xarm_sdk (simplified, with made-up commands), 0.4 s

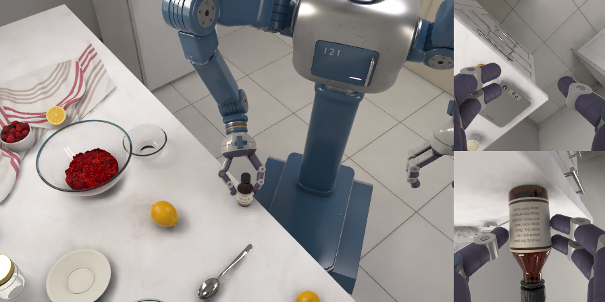R 485 -162 950, 76 41 -50, -47 88 0, 42, tips 0 -30 145, 12 29 146, -12 29 146. L 545 225 1241, -1 0 -100, -16 99 0, 58, tips 0 38 146, 12 -37 146, -12 -37 146. Camera 1126 28 1887, -61 -23 -76, -34 94 0
right.set_servo_cartesian([484.7, -161.8, 949.9, 179.7, 59.9, -152.1])
right.set_gripper_position(283)
right.move_thumb(0.0, -30.1, 145.3)
right.move_index(11.5, 29.0, 146.4)
right.move_middle(-11.5, 29.1, 146.4)
left.set_servo_cartesian([544.8, 225.3, 1241.4, -179.8, -0.3, -170.8])
left.set_gripper_position(389)
left.move_thumb(0.0, 38.3, 145.7)
left.move_index(11.5, -36.5, 146.5)
left.move_middle(-11.5, -36.5, 146.5)

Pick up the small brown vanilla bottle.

right.set_servo_cartesian([485.0, -161.8, 949.9, 179.7, 59.9, -152.1])
right.set_gripper_position(157)
right.move_thumb(0.0, -23.8, 144.0)
right.move_index(11.5, 22.9, 145.5)
right.move_middle(-11.5, 24.5, 145.6)
left.set_servo_cartesian([544.5, 224.9, 1241.3, -179.3, -0.2, -212.1])
left.set_gripper_position(387)
left.move_thumb(0.0, 37.9, 145.5)
left.move_index(11.5, -37.0, 146.3)
left.move_middle(-11.5, -37.0, 146.3)
